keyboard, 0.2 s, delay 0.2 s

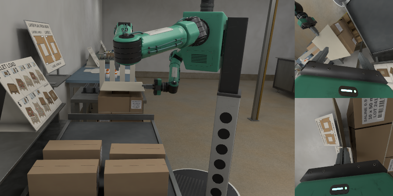R -12 344 1602, -100 0 -9, -1 100 1, 2. L -123 164 1333, -2 91 42, -65 31 -70, 99. Base. Camera 1267, 1 26 97, 100 -4 0

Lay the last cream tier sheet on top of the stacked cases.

R> f1 x2
